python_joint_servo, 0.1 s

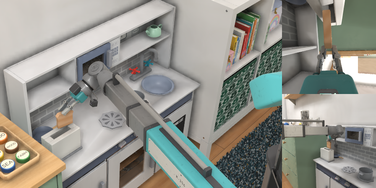R joints 62 103 148 59 -95 -94, 567 -549 202, 68 48 -54, -57 82 1, 13. Torso joints 337. Camera 406 808 1326, -7 -79 -61, -100 5 5
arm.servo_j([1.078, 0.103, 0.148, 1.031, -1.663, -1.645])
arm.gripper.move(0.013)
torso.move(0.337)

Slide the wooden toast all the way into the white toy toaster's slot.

arm.servo_j([1.052, 0.110, 0.155, 1.002, -1.745, -1.705])
arm.gripper.move(0.009)
